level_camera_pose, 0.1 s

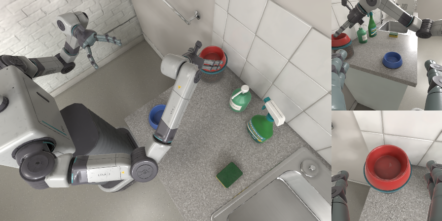R 56 692 525, 51 63 59, 76 0 -65, 126, tips 0 -75 146, 12 74 147, -12 74 147. L -369 618 542, 75 28 -60, -63 2 -77, 126, tips 0 75 145, 12 -74 147, -12 -74 147. Camera 891, -16 91 38, 99 17 0
R514673381551563559576500435126t500500500i500500500m500500500 L408654385575528440437502423126t500500500i500500500m500500500

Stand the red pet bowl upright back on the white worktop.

R515674382551562559576500435126i500499500 L408654385575528440437503423126
